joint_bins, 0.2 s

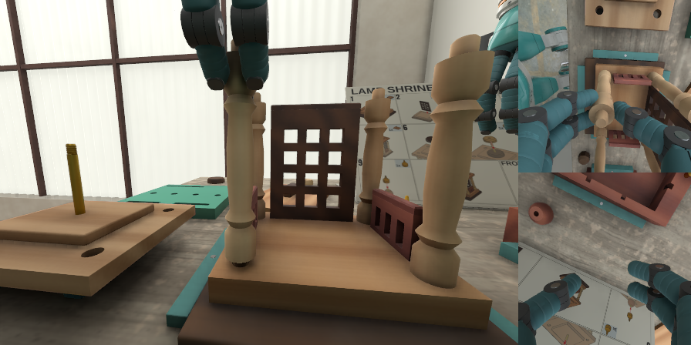R joints 130 112 -83 116 111 -99 -70, 399 -404 151, 0 0 -100, -22 98 0, 45, tips 0 -32 145, 12 30 146, -12 30 146. L joints 145 44 -76 117 -58 86 90, 312 -19 167, -2 1 -100, 97 -25 -2, 12, tips 0 15 144, 12 -14 146, -12 -14 146. Torso joints 356. Base. Camera 183 -13 117, 98 -14 -14, -14 -99 0

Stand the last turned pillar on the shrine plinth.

128 128 128 128 128 128 128 91 128 128 128 128 128 128 128 128 128 126 128 126 131 125 126 129 0 128 128 128 128 128 128 128 128 128 128 128 128 128
